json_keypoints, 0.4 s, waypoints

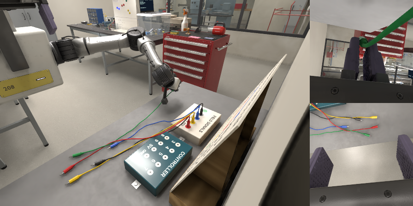R 520 -10 429, 42 0 -91, 0 -100 0, 94. L 536 533 84, -11 73 -68, -99 -15 0, 10. Camera 961 -95 481, -56 62 -55, 75 67 0
{"right": {"points": [469.6, -10.0, 537.8, 520.2, 46.9, 429.0, 520.2, -67.1, 429.1]}, "left": {"points": [549.6, 445.2, 164.7, 521.3, 530.3, 83.5, 551.2, 534.9, 83.6]}}

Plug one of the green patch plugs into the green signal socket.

{"right": {"points": [470.0, -10.7, 538.3, 520.6, 46.2, 429.4, 520.6, -67.8, 429.5]}, "left": {"points": [616.7, 485.8, 230.7, 583.9, 523.8, 121.2, 601.4, 534.0, 121.4]}}
